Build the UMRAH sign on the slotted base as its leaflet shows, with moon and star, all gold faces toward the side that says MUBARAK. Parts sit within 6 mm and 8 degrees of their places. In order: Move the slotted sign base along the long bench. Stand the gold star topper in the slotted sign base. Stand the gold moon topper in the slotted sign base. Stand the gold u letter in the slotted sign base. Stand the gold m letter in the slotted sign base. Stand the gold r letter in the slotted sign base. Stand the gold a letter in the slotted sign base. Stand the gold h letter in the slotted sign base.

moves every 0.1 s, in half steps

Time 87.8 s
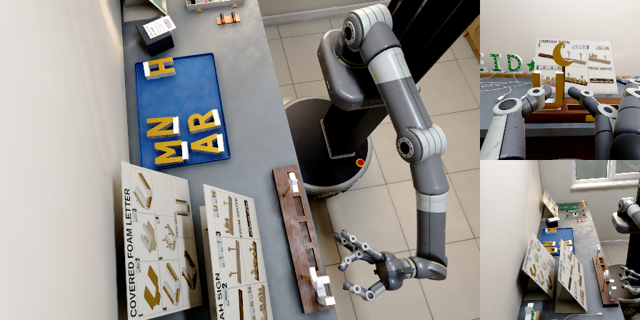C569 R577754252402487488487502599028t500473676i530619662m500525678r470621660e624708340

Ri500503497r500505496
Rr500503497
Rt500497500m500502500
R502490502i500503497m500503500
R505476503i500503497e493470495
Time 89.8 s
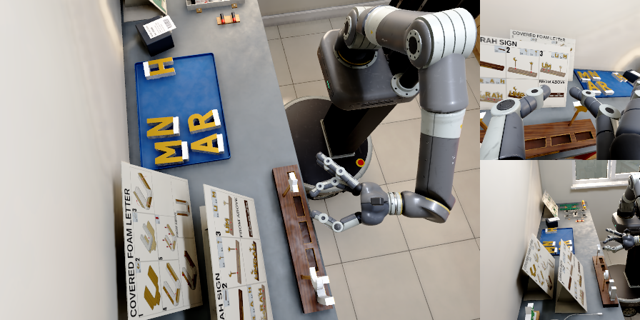C569 R547715300404526507504487599034t500470676i530625657m500528678r470625657e596630362

R413506564512520476500
R414510560511520476500e434474532
R412512558511520476500
R409516556508518474500
R409518554504516475500
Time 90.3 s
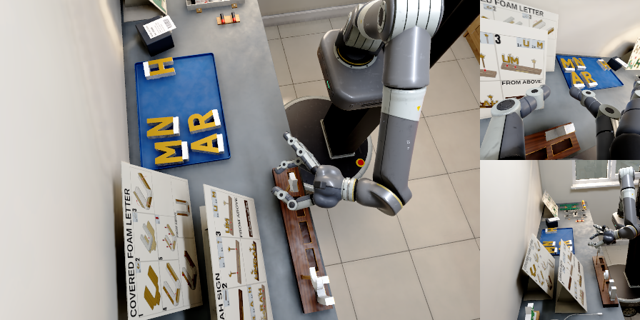C569 R523719317415545526516475595034t500470676i530625657m500528678r470625657e579623371

R409520554500514474500
R409522552498512474500
R409522550494510475500
R408522548490506473500
R406524549488504474500
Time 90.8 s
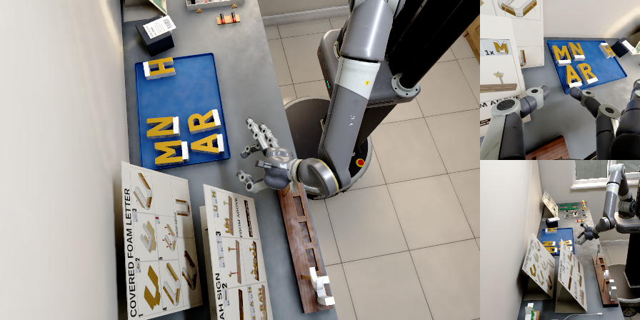C569 R498726331431566531519475595034t500470676i530625657m500528678r470625657e565619383

R406526549486502474500
R406528547484498472500
R408528546484498472500
R406528545484496474500
R403530543484496474500
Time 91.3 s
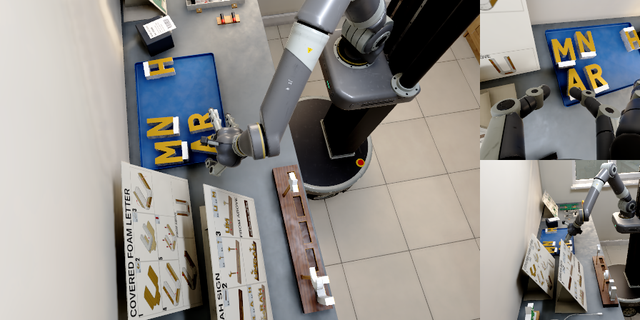C569 R472735343450584520513484598034t500470676i530625657m500528678r470625657e550618397

R405534543484496474500
R405534543484496476500
R405536541486494478500
R405538541490496477500e413558552
R407540539493498479500e404578559
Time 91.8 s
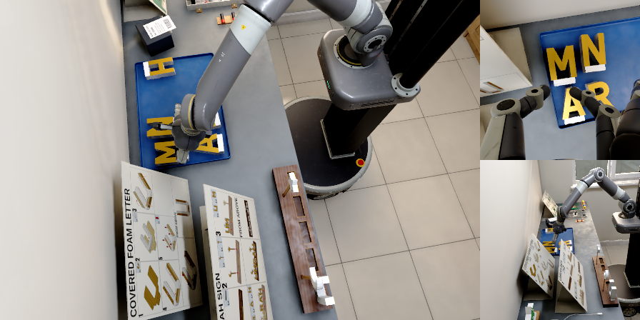C569 R446745355470595509507493599034t500470676i530625657m500528678r470625657e529629410

R407544539493498481500e402594563
R412544536495498483500e411602556
R420546532496500486500e427602539
R433546524498500490500e446594520
R450544518499500494500e459582512
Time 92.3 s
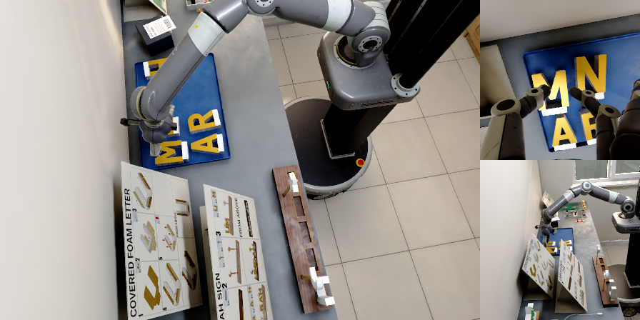C569 R425757363485599506506495600034t500470676i530625657m500528678r470625657e507656422

R469536511499502496500e475560508
R485528506
R494516501500500500500
hold
hold
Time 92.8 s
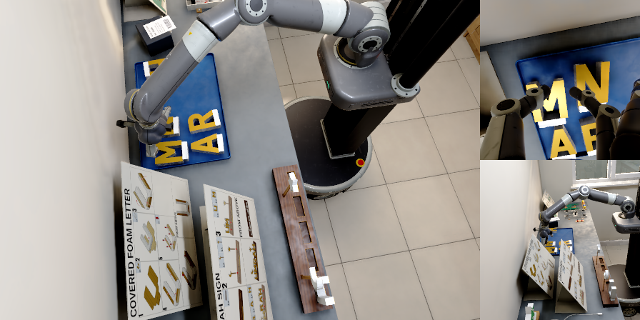C569 R422762365487599506506495600034t500470676i530625657m500528678r470625657e503666422

R502502500
R502506498
R500510498
R500512498
R502514498
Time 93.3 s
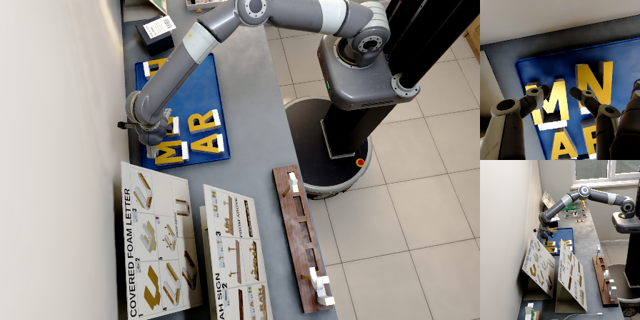C569 R422765364487599506506495600034t500470676i530625657m500528678r470625657e503667422

R501514496
R499512496
R500512498
R500514500
R500514500
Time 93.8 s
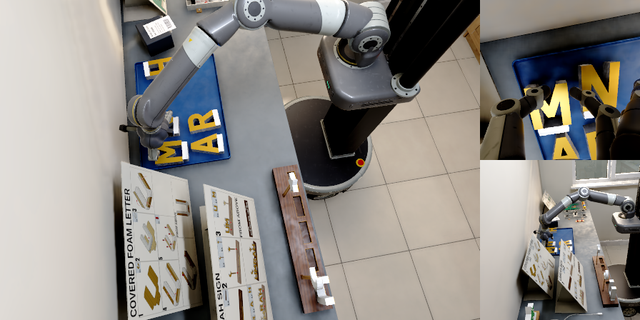C569 R422769364487599506506495600034t500470676i530625657m500528678r470625657e502669421

R500514500
R500512502
R501510504
R501508504500500502500
R500506502
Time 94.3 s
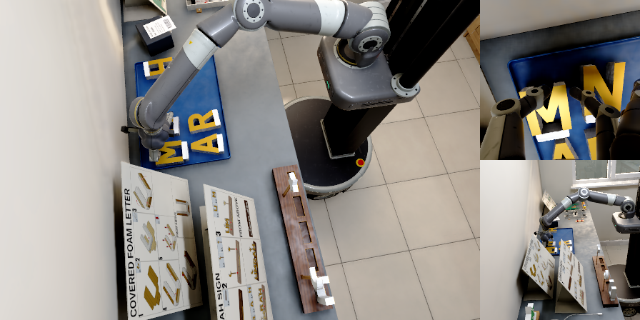C569 R422772364486599506506495600034t500470676i530625657m500528678r470625657e502670421

R500502502
hold
Rt500505500m500494500
hold
hold
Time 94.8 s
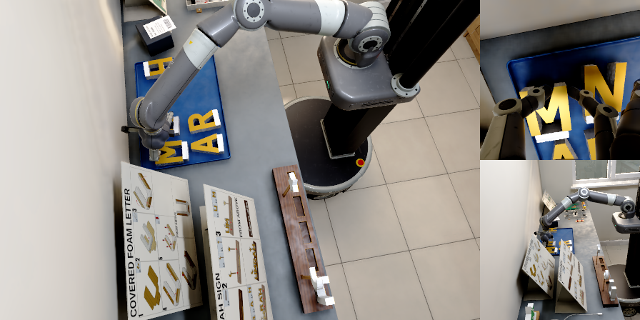C569 R422772364486599506506495600028t500473676i530625657m500524678r470625657e502670422

Rt500504500m500494500
Rt500501500m500497499
Rt500502499i500496503m500496498r500496504
Rt500503499i500494505m500494498r500493506
Ri500493506r500493506
Ri500493505m500495499r500496503
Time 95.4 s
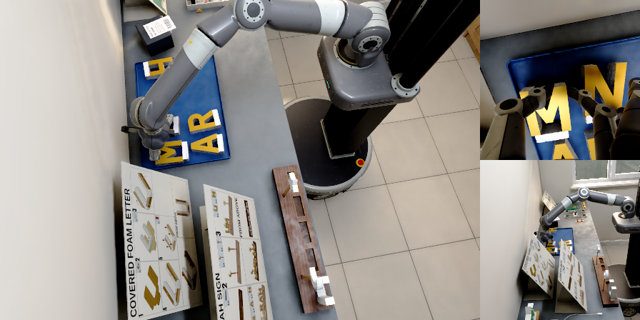C569 R422772364486599506506495600024t500475676i530619662m500521678r470619662e502670422

Ri500494504r500496503
hold
R500496500i500498502r500496503
R500490500
R500480500
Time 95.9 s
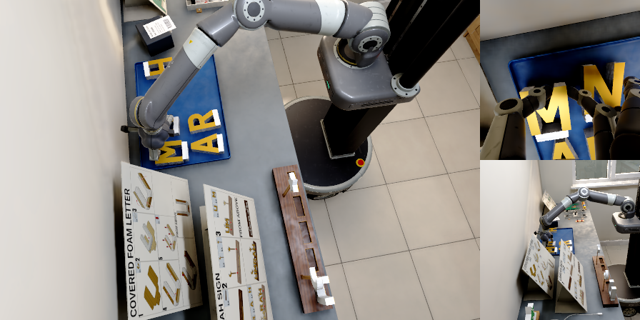C569 R422771364486599506506495600024t500475676i530614666m500522678r470614665e502670422

R500468500
R502456500
R504446501
R506442501
R506444501
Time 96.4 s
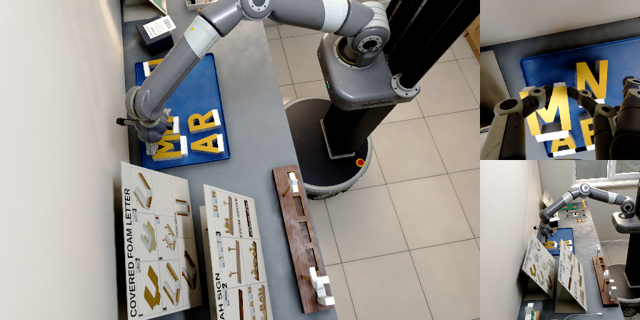C569 R423757364485599506506495600024t500475676i530613666m500522678r470614666e504663423

R509456503
R506468501
R502480502
R500490500
hold
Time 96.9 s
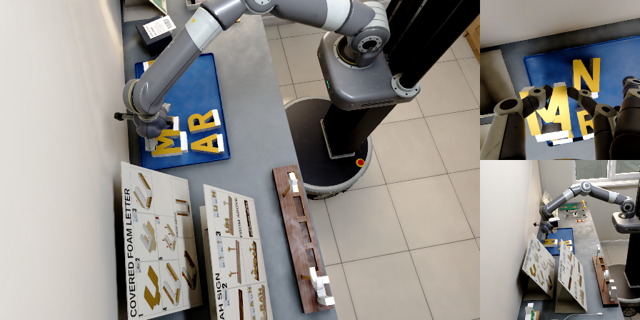C569 R424751365486599506506495600024t500475676i530613666m500522678r470614666e506658424

hold
R502488500t500504499m500494498r500499501e497502509
R504472497t500506498i500497502m500491497r500495503e500500514
R509454495500500502500t500507498i500494504m500490497r500493505e510482511
R517438489499500506500i500492505r500492505
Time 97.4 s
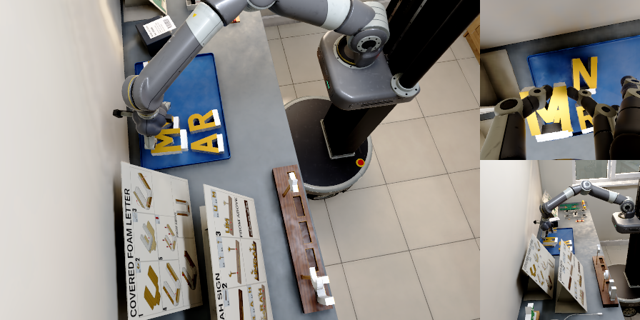C569 R426743363484599506506495600022t500475675i530610669m500521678r470609669e506657426

R531422477500500510500i500492505r500492505
R546418469500500512500i500493504
R559422461500500512500i500494503r500494503
R566428455498502514500
R572434455498502516500i500495502r500496502
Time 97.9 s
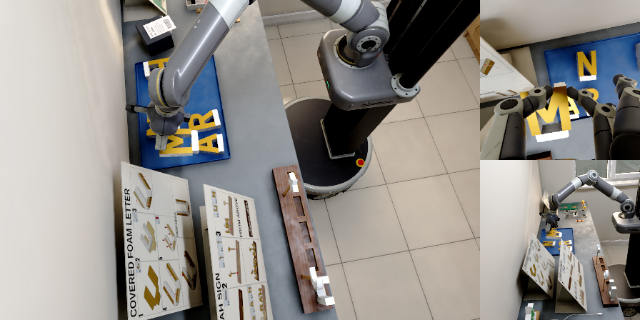C569 R440722353471596505508497600022t500476675i530600674m500521678r470600674e518638426

R578440454500502516500i500495502r500496502
R582446451502502516500
R584450451501502518500
R586454452501504520500
R588456454503504520500i500498501r500498501e563458472
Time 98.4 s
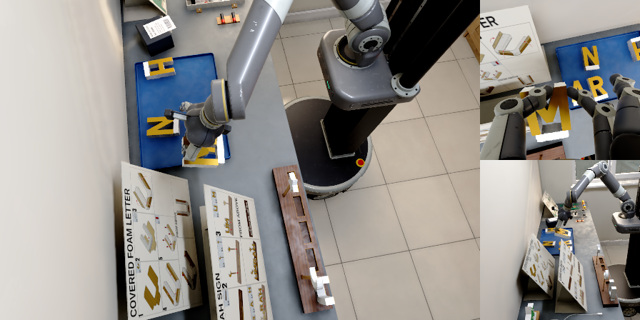C569 R460709341456589506510498599022t500476675i530596676m500521678r470597676e536620421

R590460454503504522500e560464471
R590466454503504522500e567464463
R592468456503502522500
R594470455504502524500
R595476457502500524500
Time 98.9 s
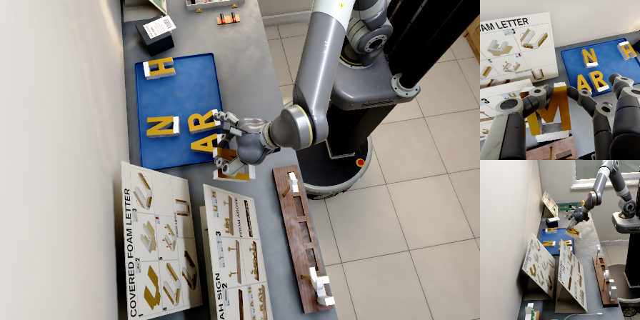C569 R488698327436576510513499599022t500476675i530594676m500521678r470595676e554611411

R597480457502500524500
R599484457500498524500
R598488455500496524500
R599492457498496527500
R599498457496496527500
